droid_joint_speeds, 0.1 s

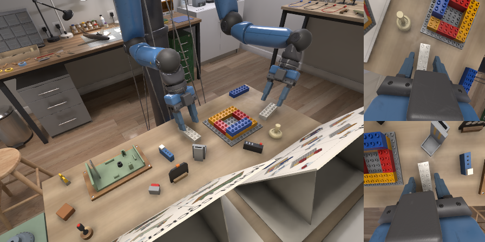R joints 17 -21 125 3 -84 -9, 368 -291 61, 34 -5 -94, -14 -99 0, 50. L joints -12 20 77 31 -91 -78, 541 -2 63, -2 -52 -86, -100 4 0, 50. Torso joints 768. Base. Camera 730 -670 530, -54 52 -66, 74 67 -8

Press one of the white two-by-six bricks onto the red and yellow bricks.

[0.00, 0.00, 0.00, 0.00, 0.00, 0.00, 0.47, -0.01, -0.01, -0.17, 0.00, 0.16, -0.09, 0.46, 0.000, 0.000, 0.000, 0.00]
